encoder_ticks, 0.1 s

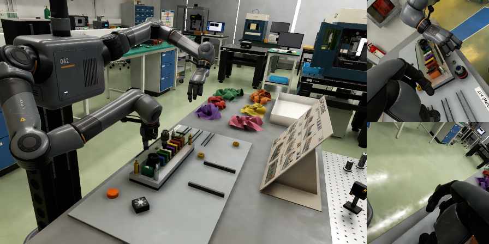R joints 42 32 -52 116 80 -79 -41, 392 61 44, 0 0 -100, -47 88 0, 22, tips 17 19 108, 26 72 109, 6 44 75, -13 40 67. L joints 101 104 -117 100 -35 64 92, 467 319 188, 0 0 -100, -18 98 0, 14, tips 17 -25 124, 25 -67 124, 6 -44 75, -13 -40 66. Torso joints 655. Base. Camera 888 -692 545, -38 83 -40, 89 44 7
2527,2412,1458,3370,2962,1148,1576,22,17,19,108,26,72,109,6,44,75,-13,40,67,3194,3232,718,3190,1650,2772,3099,14,17,-25,124,25,-67,124,6,-44,75,-13,-40,66,655,0,0,2048

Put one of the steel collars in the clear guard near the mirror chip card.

2519,2425,1467,3371,2960,1154,1579,18,17,23,108,26,69,109,6,44,74,-13,40,66,3193,3232,718,3190,1650,2772,3098,14,17,-25,124,25,-67,124,6,-44,75,-13,-40,66,655,0,0,2048
